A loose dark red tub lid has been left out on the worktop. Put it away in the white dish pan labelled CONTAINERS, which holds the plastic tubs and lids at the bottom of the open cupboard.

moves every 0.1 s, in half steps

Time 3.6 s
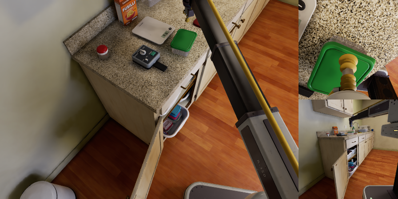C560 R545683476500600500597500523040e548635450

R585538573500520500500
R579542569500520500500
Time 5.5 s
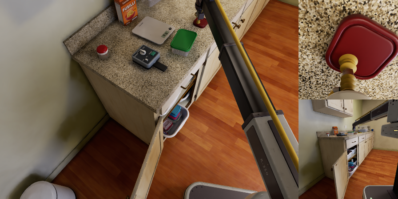C560 R565707499500600500600500506000e567658474

R499486498
R502470493
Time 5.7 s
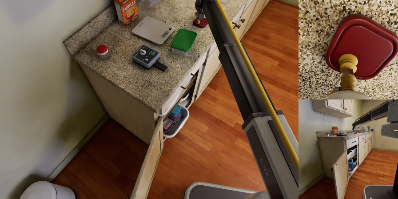C560 R565706499500600500600500506000e567657474

R516454478
R529450465
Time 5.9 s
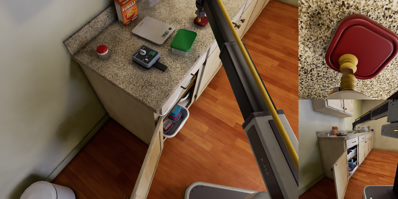C560 R566702498500600500600500506000e568653473

R533460464
R527476472
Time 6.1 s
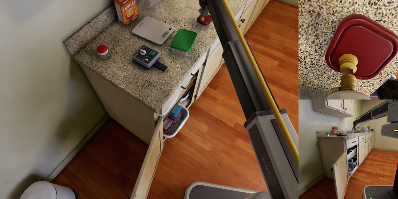C560 R569697494500600501600500506000e571649469

R514490485
R506498494
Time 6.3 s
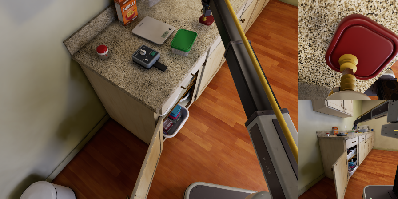C560 R571696492500600500600500506000e573648467

hold
hold
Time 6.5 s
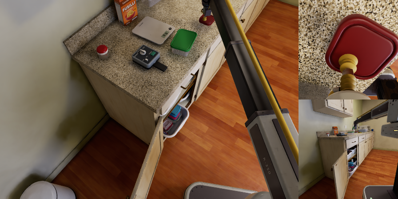C560 R571696492500600500600500506000e573648467

hold
R506500487496506508500
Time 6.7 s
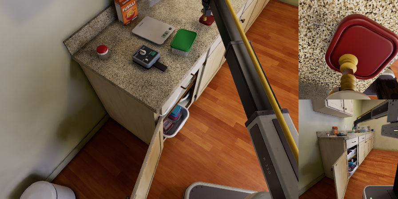C560 R571696492499600500600501506000e573648467

R518498471492512515500
R537498446490518522500
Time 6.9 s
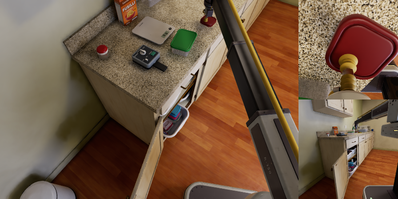C560 R573696488493600497600507501000e576648465

R550496427490520526500
R558498412488522529500
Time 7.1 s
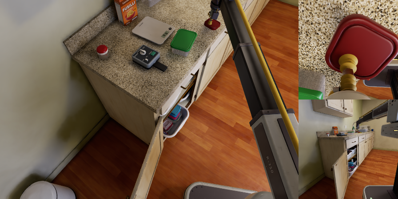C560 R579696480483598495598516493000e585648460

R560496407488524529500
R560498405486524530500
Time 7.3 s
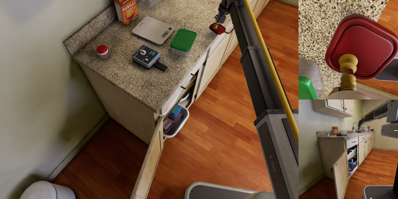C560 R585696471473596492595525484000e594649452

R560498405486522530500
R555508404486522530500
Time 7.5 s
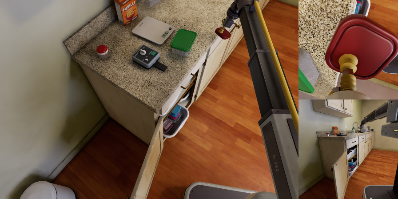C560 R591696462463592490591534476000e604650443

R549520404484522528500
R531542408480518530500
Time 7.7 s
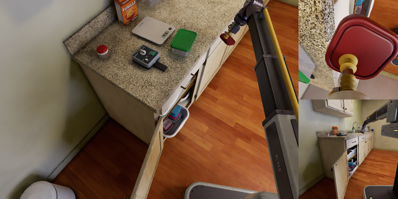C560 R595698452453588489585541467000e613653435

R513564418476516531500
R491584434474512531500
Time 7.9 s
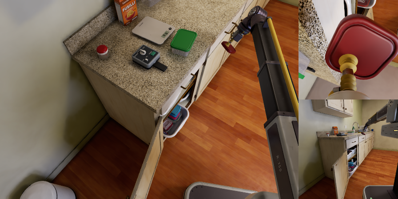C560 R596705444443581484578547459000e619661428

R473592450474510531500
R461596464473508532500
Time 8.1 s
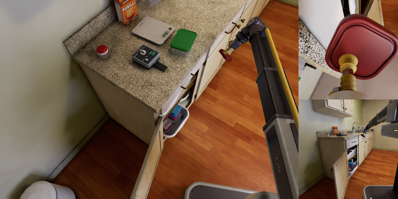C560 R593715439434572479571551452000e621673425

R456598474472508530500
R455600477472506530500
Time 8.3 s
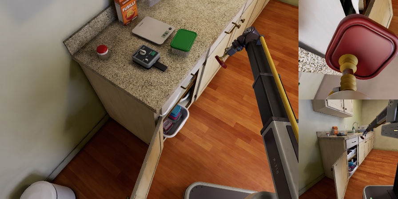C560 R588724437426563474564553445000e620686425

R453600477470506531500
R454600475470504531500
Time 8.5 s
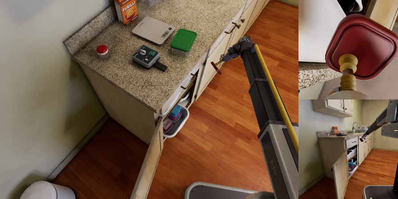C560 R584735434420551470557554438000e619699425

R455598477470504531500
R454598475471504528500
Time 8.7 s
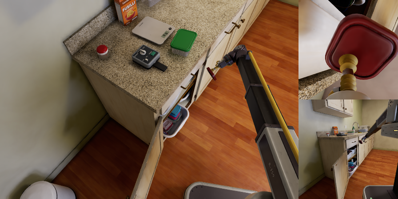C560 R579744432414539466551553432000e618714425

R453598477471506528500
R455594477471504528500
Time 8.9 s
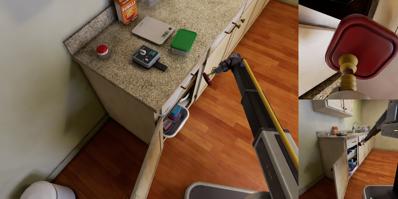C560 R574754430411527464545550426000e615728424

R460586479473504528500
R469568483478504524500
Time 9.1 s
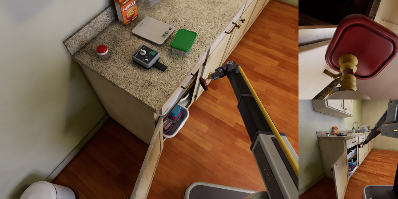C560 R571763428408515464539547421000e613741423

R480546490483504518500
R490522495490502509500
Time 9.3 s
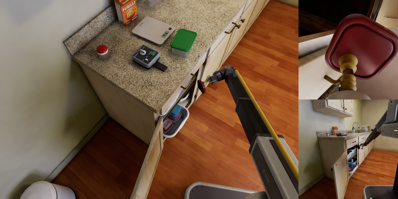C560 R569767427407508464535545418000e611750422

hold
hold
R500500500500500500500
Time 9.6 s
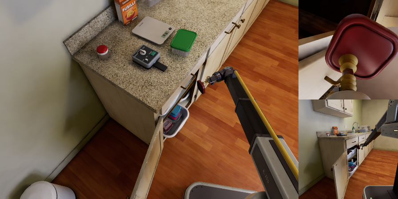C560 R569767427407507464535544418000e611752422

R500500500
hold
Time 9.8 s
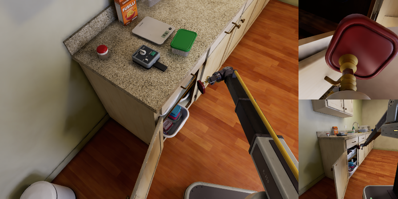C560 R569767427407507464535544418000e611752422

R500506500e500506500
R500514500e502516499
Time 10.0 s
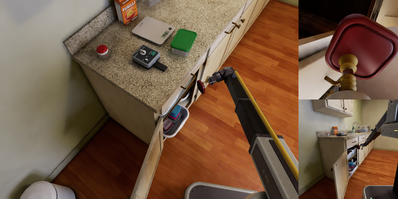C560 R569767427407507464535544418000e611752422

R500524500
R500530500e500532500
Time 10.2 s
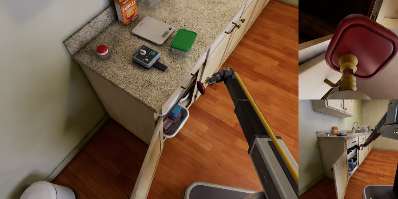C560 R569770427407507464535544418000e611755422

R500536500e500538500
R500548500e500548500
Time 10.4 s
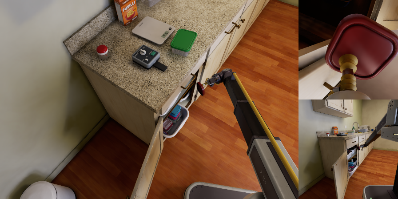C560 R569774427407507464535544418000e611758422

R500552500e500552500
R499558498e500558500
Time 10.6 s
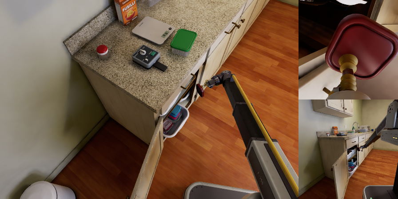C560 R569779427407507464535544418000e611763422

R500558500e500558500
R500550500e500550500
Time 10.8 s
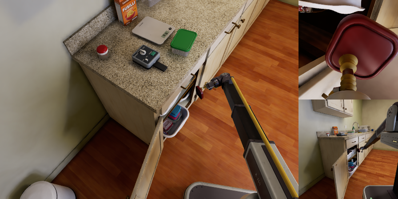C560 R569785427407507464535544418000e611769422

R500542500e503542501
R499540498e500542500
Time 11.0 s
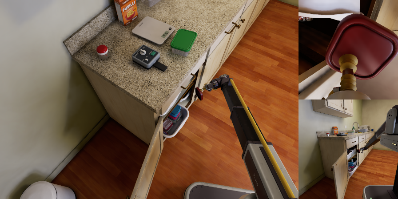C560 R569789427407507464535544418000e611774422

R500548500e500548500
R500550500e500550500
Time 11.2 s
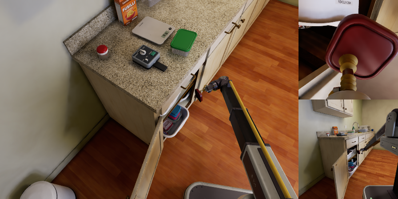C560 R569794427407507464535544418000e611778422

R500542500e500544500
R500542500e500542500
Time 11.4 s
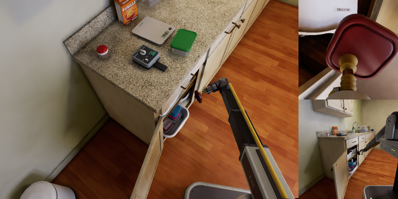C560 R569799427407507464535544418000e611783422

R500538500e500540500
R500544500e500544500
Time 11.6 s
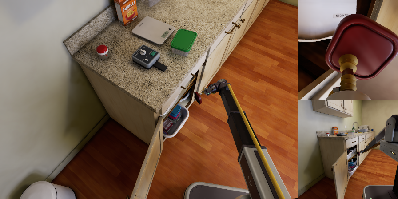C560 R569803427407507464535544418000e611787422

R500546500e500548500
R500550500e500552500
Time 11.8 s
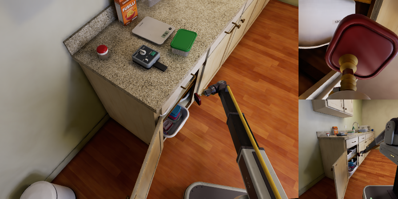C560 R569807427407507464535544418000e611792422

R500550500e500550500
R500550500e500552500
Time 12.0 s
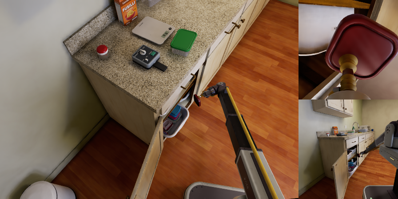C560 R569812427407507464535544418000e611797422

R500550500e500550500
R500546500e500546500
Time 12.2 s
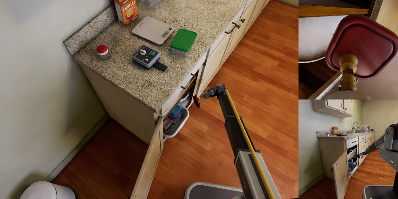C560 R569818427407507464535544418000e611802422

R500544500e500546500
R500546500e500548500
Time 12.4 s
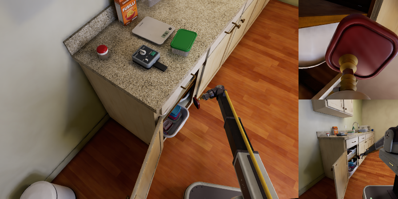C560 R569822427407507464535544418000e611807422

R500546500e500548500
R500548500e500550500
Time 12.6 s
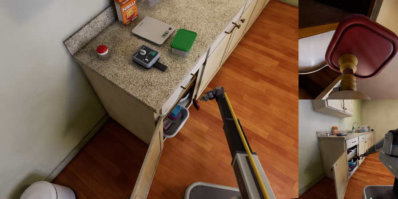C560 R569827427407507464535544418000e611811422

R499550498e500550500
R500550500e500550500
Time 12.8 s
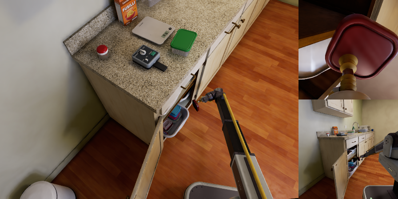C560 R569832427407507464535544418000e611817422

R500548500e500550500
R500548500e500550500
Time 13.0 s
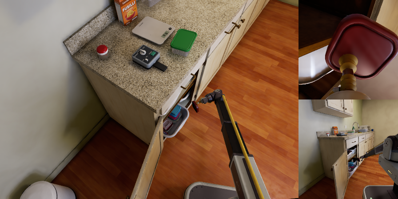C560 R569837427407507464535544418000e611821422

R500548500e500550500
R500548500e500548500
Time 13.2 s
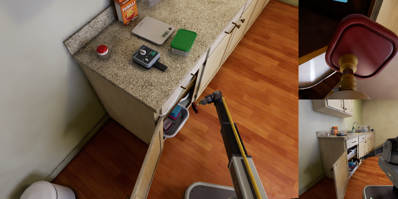C560 R569842427407507464535544418000e611826422

R500544500e500546500
R500538500e500540500
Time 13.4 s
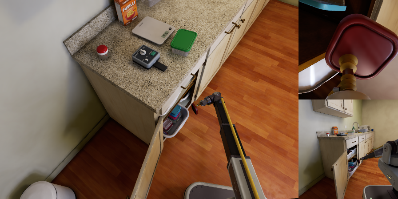C560 R569846427407507464535544418000e611831422

R500530500e499534498
R500522500
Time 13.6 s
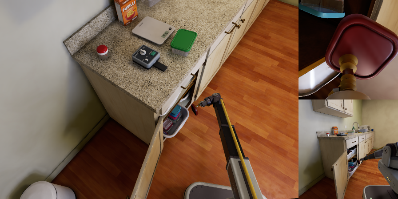C560 R569850427407507464535544418000e611834422

R500514500
hold
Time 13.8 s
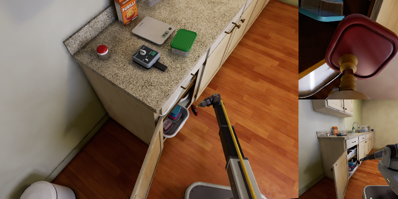C560 R569851427407507464535544418000e611836422

hold
hold
R496502501
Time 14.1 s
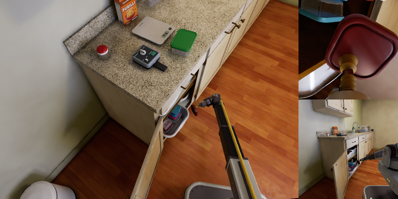C560 R569851427407507464535544418000e611836422

R485506507499498503500
R469512514499496504500
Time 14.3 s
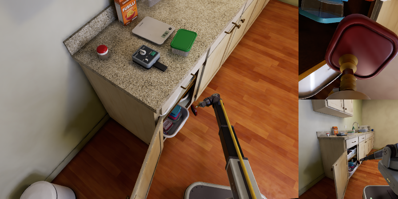C560 R568852427407507464535544418000e610836423

R445518526496494508500
R431524533497492509500
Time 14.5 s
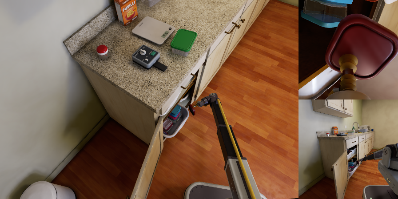C560 R563853429408504462536545418000e606839426

R432528530497492509500
R447528524498494507500
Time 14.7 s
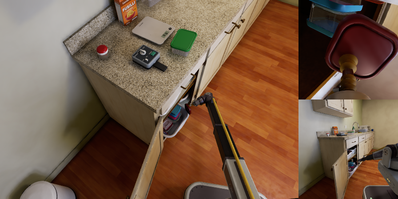C560 R556856433409501459537545419000e599843431

R459530517497496505500
R470532512
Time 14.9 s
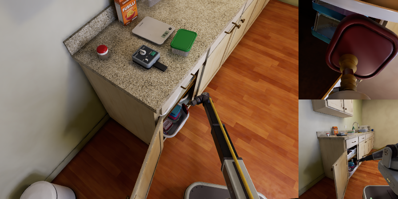C560 R551859434409498458537545419000e595847433

R475532508
R477532505
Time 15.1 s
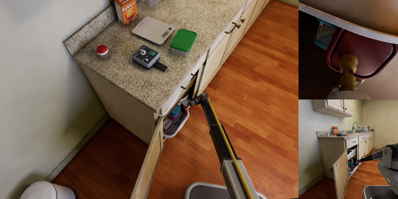C560 R549862435410498457537545419000e592850434

R479534507498498501500
R479536507499498503500
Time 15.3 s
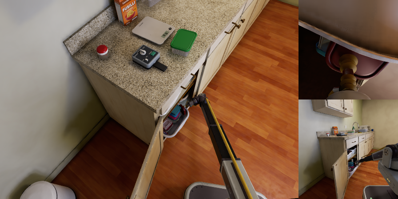C560 R547865436410498457538545419000e590854435

R479534507
R482528504
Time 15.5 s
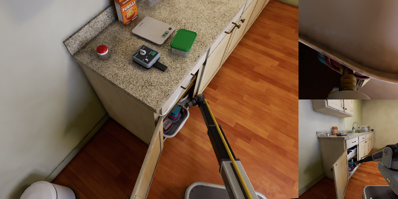C560 R545869437410497457538545419000e588858436

R489516504
hold
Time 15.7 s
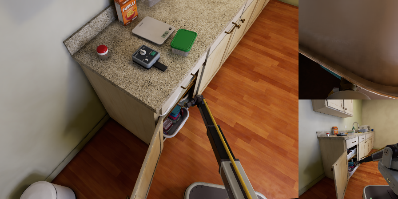C560 R543871437410497457538545419000e587859437

hold
hold
R500500500500500500530
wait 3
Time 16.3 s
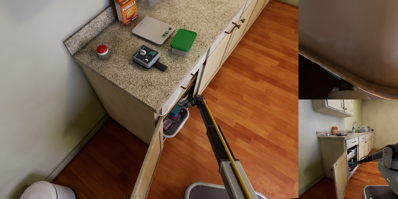C560 R543871437410497457538545419000e587860437

hold
hold
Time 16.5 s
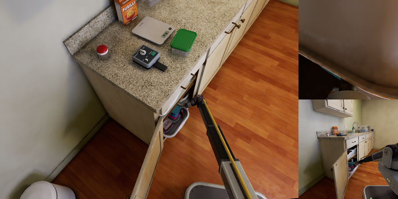C560 R543871437410497457538545419000e587860437

hold
hold
